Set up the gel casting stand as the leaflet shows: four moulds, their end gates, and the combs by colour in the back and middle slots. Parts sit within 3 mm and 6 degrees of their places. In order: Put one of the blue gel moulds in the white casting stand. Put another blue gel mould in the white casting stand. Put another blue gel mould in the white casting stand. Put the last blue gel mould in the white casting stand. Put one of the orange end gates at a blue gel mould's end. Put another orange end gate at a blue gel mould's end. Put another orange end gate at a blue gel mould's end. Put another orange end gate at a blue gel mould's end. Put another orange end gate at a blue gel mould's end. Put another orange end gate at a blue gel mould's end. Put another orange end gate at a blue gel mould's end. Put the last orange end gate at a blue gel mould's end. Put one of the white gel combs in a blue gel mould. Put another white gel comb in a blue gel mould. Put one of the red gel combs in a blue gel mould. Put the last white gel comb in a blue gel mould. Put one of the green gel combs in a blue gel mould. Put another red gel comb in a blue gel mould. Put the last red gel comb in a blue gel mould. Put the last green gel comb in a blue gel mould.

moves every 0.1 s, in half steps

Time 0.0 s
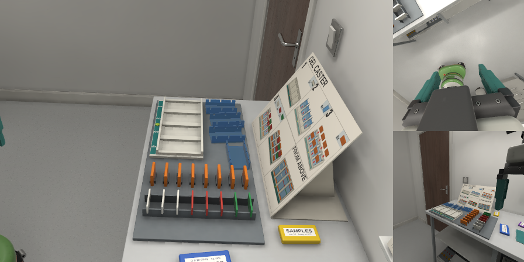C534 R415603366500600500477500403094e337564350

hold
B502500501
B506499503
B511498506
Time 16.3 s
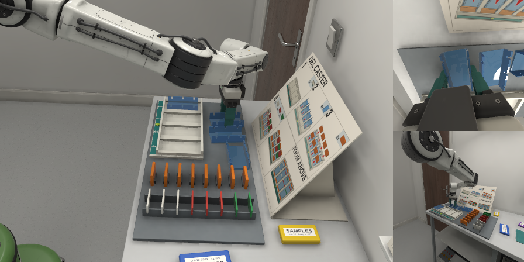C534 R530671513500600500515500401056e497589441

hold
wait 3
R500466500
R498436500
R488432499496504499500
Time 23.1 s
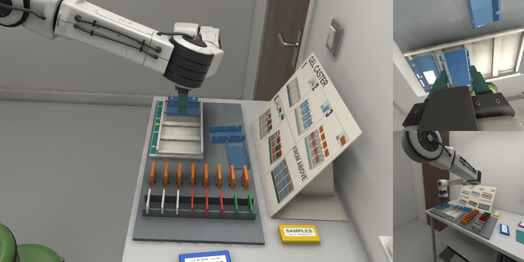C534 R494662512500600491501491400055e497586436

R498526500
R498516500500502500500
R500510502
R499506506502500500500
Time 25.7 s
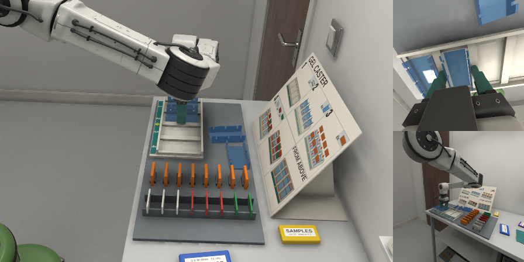C534 R493669512500600500501500400063e495591432

hold
hold
R498468500
R502442499500500500506
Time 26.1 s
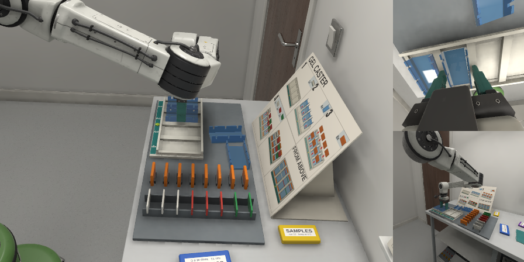C534 R493665512500600500501500400063e495590431

R519448488500498500500
R539478477500494500500e500486475
R563494464500492500500e496492468
R579498456500490500500e496490468
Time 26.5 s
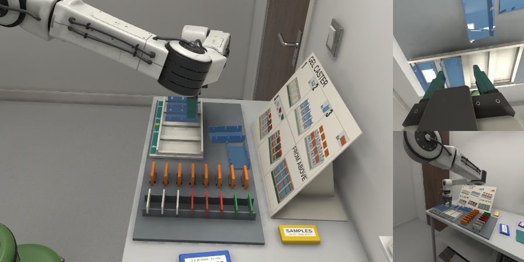C534 R503660506500600500505500400069e496585427

R587498452500490500500e496486468
R587500452500492500500e496490474
R589502452500492500500
R584506453500492500500
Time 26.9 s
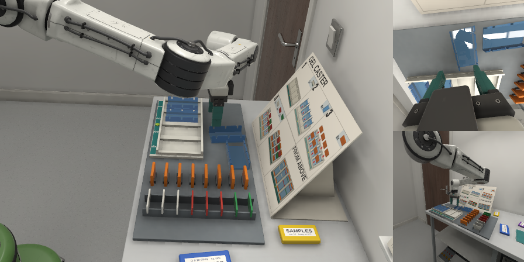C534 R521660497499600500512500401069e495583421

R565516463
R543526476
R519520488
R507506496
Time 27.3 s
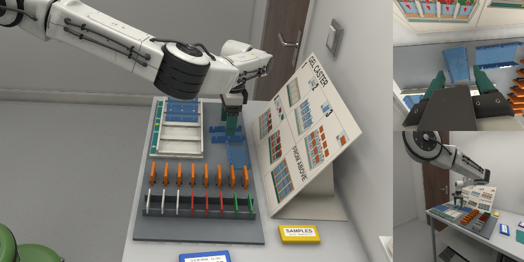C534 R529664493499600500513500401069e495584421

hold
hold
hold
R500516500
R500532500500498498500
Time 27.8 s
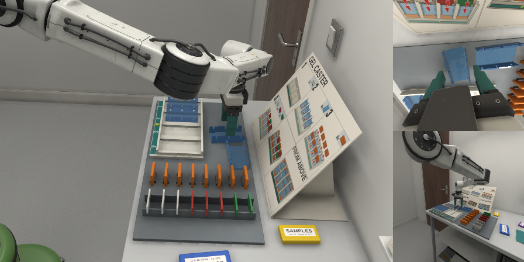C534 R529665492500600500513500401069e495584421

R500536502
R500526500
R500512500
hold
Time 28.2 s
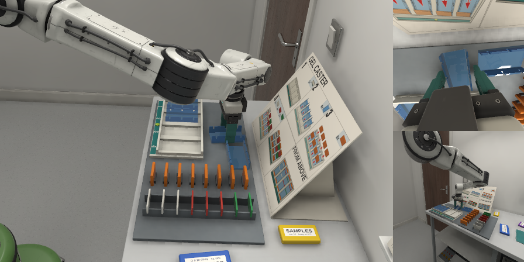C534 R529671493500600500513500401069e494587422

hold
R500500500500500500480
hold
hold
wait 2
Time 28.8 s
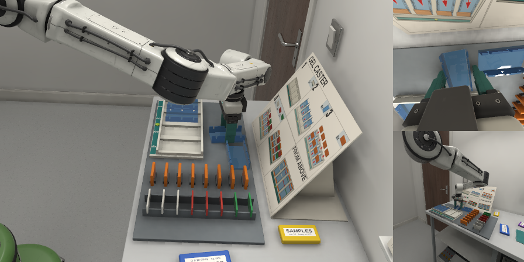C534 R529671493500600500513500401061e494587422

hold
hold
hold
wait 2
R498466500
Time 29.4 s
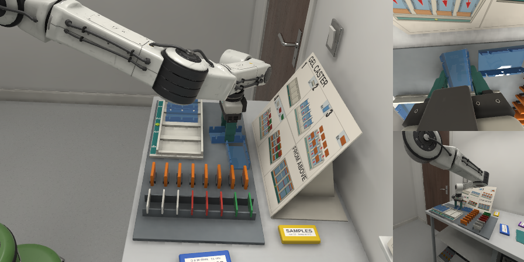C534 R529671493500600500513500401055e494587422

R498436500
R490432499498504500500
R471454499494508500500
R444472502494508500500e499488487
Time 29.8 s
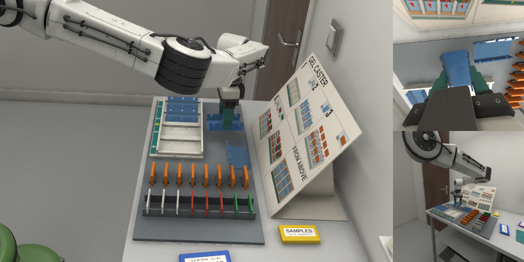C534 R525659492501600498510498401055e495581419

R423482501494508500500e496498484
R411492500494508500500
R409498501494508500500
R408502503494508500500
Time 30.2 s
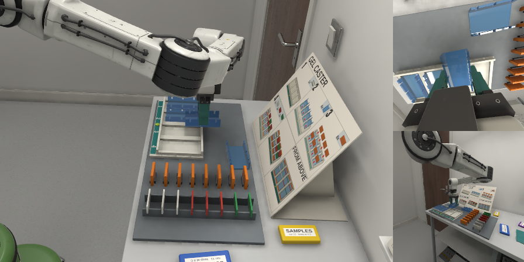C534 R507658493501600494504494400055e495580417

R413506502494508500500
R430514501496506501500
R452520500
R475516500
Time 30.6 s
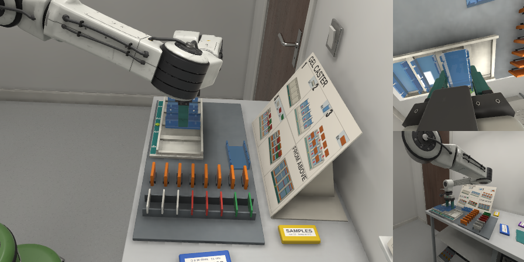C534 R494661492500600491501491400055e494582417

R491506502e496512499
hold
hold
hold
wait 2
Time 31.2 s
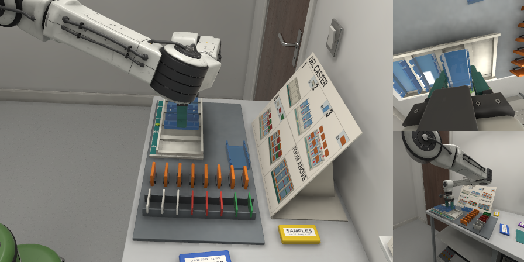C534 R494661493500600491501491400055e494584417

R500512500
R502526500
R500526500
R500518500
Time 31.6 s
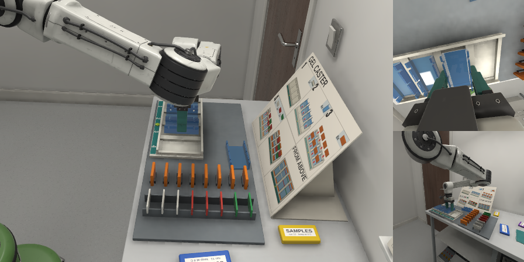C534 R494665493500600491501491400055e493586418

R500508502
R500504506502498499500
R499506504509498496500
R498508500518500492500
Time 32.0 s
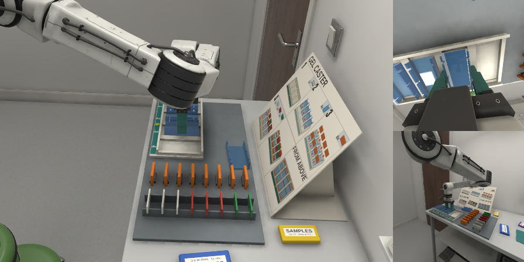C534 R494667493502600495501495400055e493587417

R497506497
R495504497
R496504499501500504500
R500504500500500506500
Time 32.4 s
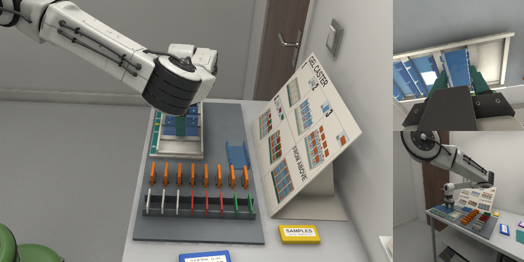C534 R494668493502600500501500400055e491588413

R500502500500500506500
R500502500
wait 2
R500500500500500500510
R500500500500500500508
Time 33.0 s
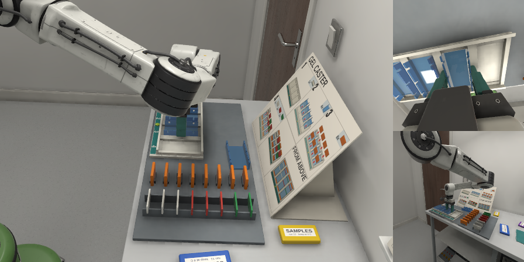C534 R494669493500600500501500400055e491589413

hold
hold
hold
hold
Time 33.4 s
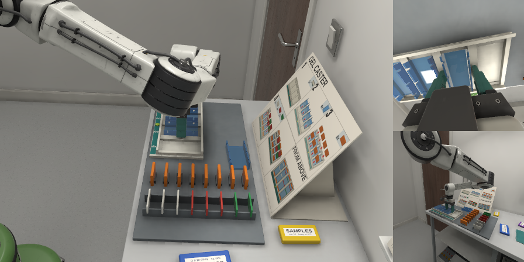C534 R494669493500600500501500400063e491589413

hold
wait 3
R498468500
R500442498500502500506
R510450494500514500500e501482488
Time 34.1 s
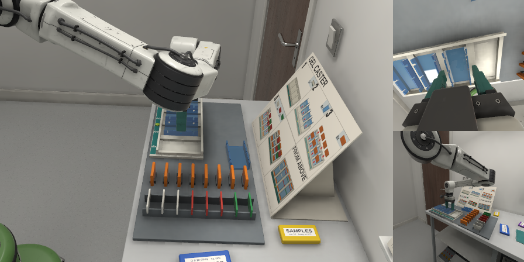C534 R494661493501600501500501400063e491585412

R518478488500530500500
R529494483500538500500
R537498476500538500500
R539500475500538500500
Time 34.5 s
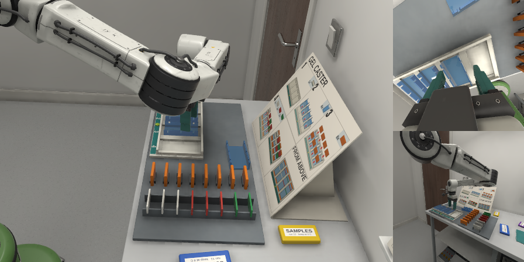C534 R500660489500600500474500403069e490585409

R540500473500538500500
R542498474500538500500
R542498474500538500500
R541500475500538500500
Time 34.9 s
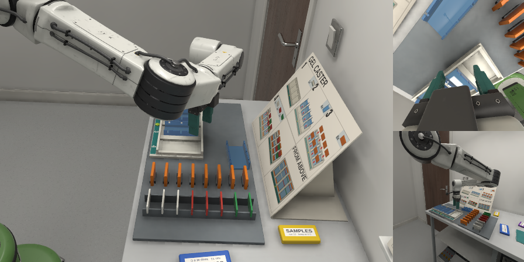C534 R509660483500600500449500414069e488586405

R539500475500538500500e490510489
R542500474500538500500
R542500474500538500500
R542498474500538500500
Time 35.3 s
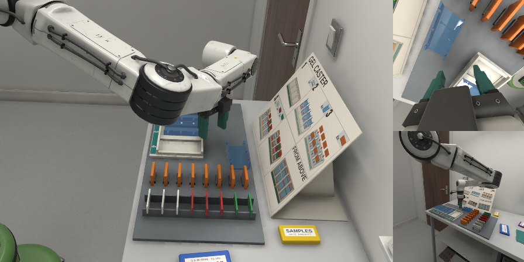C534 R518660478500600500427500431069e487587403

R539498475500538500500
R539500475500538500500
R539500475500538500500
R540500473500538500500
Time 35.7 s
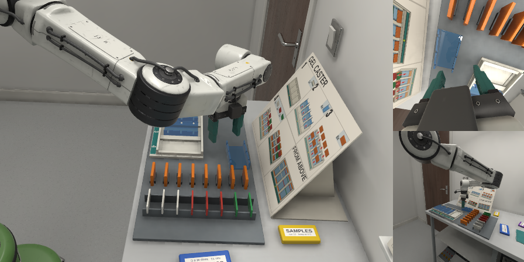C534 R526660473500600500411500454069e486588402

R540502473498538500500
R539508475498538500500
R537512478500538498500
R527518484500538498500e495520505
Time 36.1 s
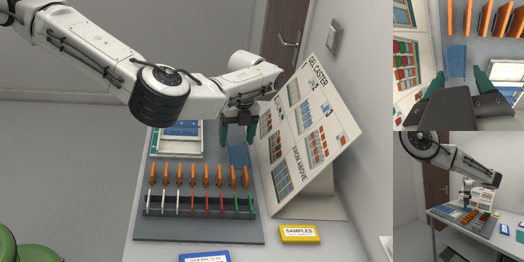C534 R534662468500600500402500480069e486588403

R517518490500536500500
R507512496500522500500
hold
R500500500
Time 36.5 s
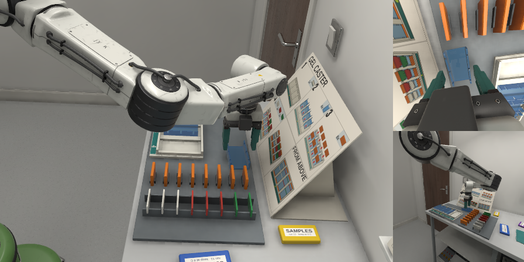C534 R536664467500600500400500493069e485591403

R500500500500500500500
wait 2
R498516501
R497532503
R497534503
